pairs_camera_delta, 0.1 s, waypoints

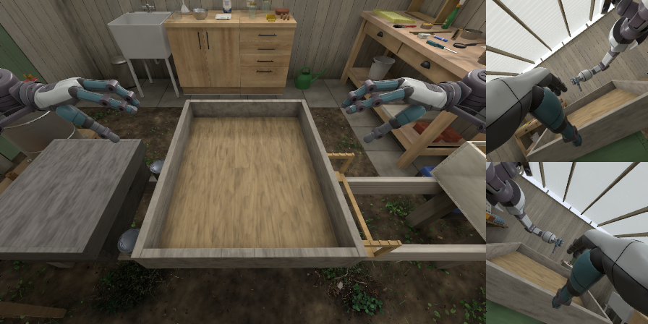R 300 -98 482, -73 46 51, -68 -48 -55, 112, tips 21 -8 153, 30 124 155, 6 124 154. L -306 -98 479, 73 44 52, -68 48 55, 112, tips 21 8 153, 30 -124 155, 6 -124 155. Base. Head 0 49. Camera 1420, 0 -66 -75

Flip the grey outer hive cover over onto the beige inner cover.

R: position x=+1 y=+27 z=+31 rotation rx=-0.3 ry=-8.6 rz=+7.6 grip=-1 thumb thumb_x=+0 thumb_y=+0 thumb_z=+0 index index_x=+0 index_y=+0 index_z=+0 middle middle_x=+0 middle_y=+0 middle_z=+0 | L: position x=+8 y=+27 z=+32 rotation rx=+0.0 ry=+8.6 rz=-7.6 grip=-1 thumb thumb_x=+0 thumb_y=+0 thumb_z=+0 index index_x=+0 index_y=+0 index_z=+0 middle middle_x=+0 middle_y=+0 middle_z=+0 | base forward=+0 left=+0 turn_left=+0.0 | head pan=-0.3 tilt=+0.1
